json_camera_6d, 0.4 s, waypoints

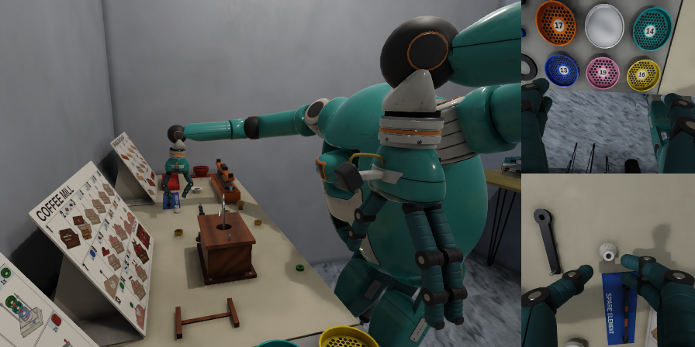R -326 81 1192, -6 97 22, -96 0 -29, 31, tips 0 -26 145, 12 22 146, -12 22 146. L 152 112 357, -2 97 23, -29 -23 93, 126, tips 0 75 145, 12 -74 147, -12 -74 147. Base. Camera 442, 2 -97 -24
{"right": {"position": [-0.326, 0.081, 1.192], "rotation": [0.284, 0.232, -0.930, -0.957, 0.005, -0.291], "gripper": 0.031, "thumb": [0.000, -0.026, 0.145], "index": [0.012, 0.022, 0.146], "middle": [-0.012, 0.022, 0.146]}, "left": {"position": [0.152, 0.112, 0.357], "rotation": [-0.957, 0.049, -0.285, -0.289, -0.228, 0.930], "gripper": 0.126, "thumb": [0.000, 0.075, 0.145], "index": [0.012, -0.074, 0.147], "middle": [-0.012, -0.074, 0.147]}, "base": [0.000, 0.000, 0.000]}

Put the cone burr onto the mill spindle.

{"right": {"position": [-0.326, 0.083, 1.191], "rotation": [0.284, 0.235, -0.930, -0.956, 0.001, -0.292], "gripper": 0.032, "thumb": [0.000, -0.025, 0.145], "index": [0.012, 0.024, 0.146], "middle": [-0.012, 0.024, 0.146]}, "left": {"position": [0.153, 0.112, 0.357], "rotation": [-0.957, 0.048, -0.286, -0.289, -0.228, 0.930], "gripper": 0.126, "thumb": [0.000, 0.075, 0.145], "index": [0.012, -0.074, 0.147], "middle": [-0.012, -0.074, 0.147]}, "base": [0.000, 0.000, 0.000]}
